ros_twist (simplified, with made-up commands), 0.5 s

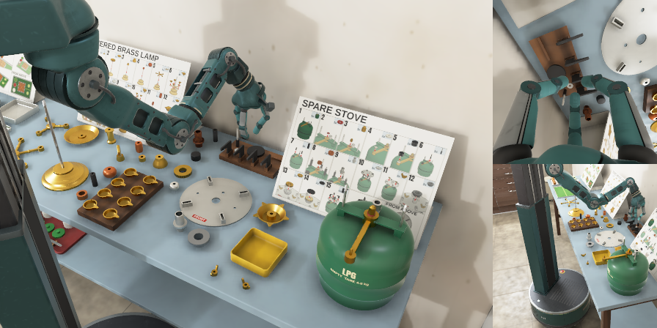R 526 277 141, 0 -1 -100, -99 17 0, 26, tips 0 -21 153, 18 11 152, -18 11 153. Base. Camera 113 -849 928, 27 75 -61, 94 -34 0

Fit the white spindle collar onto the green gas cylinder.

twist: {linear: {x: -0.021, y: 0.127, z: -0.123}, angular: {x: 0.00, y: -0.01, z: 0.33}}
gripper: {position: 0.026}
thumb: {thumb_x: 0.000, thumb_y: 0.000, thumb_z: 0.000}
index: {index_x: 0.000, index_y: 0.000, index_z: 0.000}
middle: {middle_x: 0.000, middle_y: 0.000, middle_z: 0.000}
cmd_vel: {linear: {x: 0.000, y: 0.000}, angular: {z: 0.000}}
